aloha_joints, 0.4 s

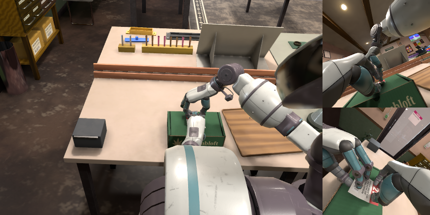R joints 72 14 -48 80 64 -74 -39, 767 97 887, 6 -1 -100, 14 99 0, 25, tips 21 36 154, 30 82 155, 6 81 155. L joints 17 12 -18 119 -23 -27 41, 683 84 897, 75 -20 -63, -65 -4 -76, 15, tips 21 -40 154, 30 -75 155, 6 -75 154. Torso joints 490. Base. Camera -138 244 1686, 76 0 -65, 2 -100 3
[0.289, 0.211, -0.306, 2.082, -0.408, -0.476, 0.710, 0.12, 0.021, -0.040, 0.154, 0.030, -0.075, 0.155, 0.006, -0.075, 0.154, 1.250, 0.246, -0.845, 1.396, 1.126, -1.300, -0.675, 0.21, 0.021, 0.036, 0.154, 0.030, 0.082, 0.155, 0.006, 0.081, 0.155, 0.490, 0.000, 0.000, 0.000]

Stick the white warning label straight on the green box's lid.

[0.238, 0.211, -0.302, 2.133, -0.418, -0.479, 0.703, 0.12, 0.021, -0.040, 0.154, 0.030, -0.075, 0.155, 0.006, -0.075, 0.154, 1.250, 0.246, -0.845, 1.396, 1.126, -1.300, -0.675, 0.24, 0.021, 0.034, 0.154, 0.030, 0.083, 0.155, 0.006, 0.083, 0.155, 0.490, 0.000, 0.000, 0.000]
